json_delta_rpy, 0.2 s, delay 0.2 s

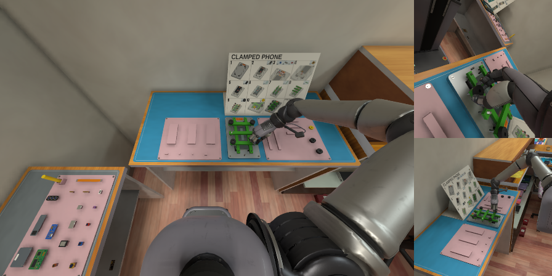R 431 -230 56, 1 -1 -100, -25 97 -1, 18, tips 12 24 104, 20 55 105, 5 55 105, -8 35 49. Base. Head 0 59. Camera 119 -2 601, 52 0 -86, 0 -100 0

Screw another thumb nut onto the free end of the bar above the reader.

{"arm": {"position": {"x": -0.5, "y": 0.3, "z": -0.1}, "rotation": {"roll": 0.4, "pitch": 0.2, "yaw": -24.1}, "grip": 0.04, "ring": {"ring_x": 0.0, "ring_y": 1.0, "ring_z": -1.3}}}
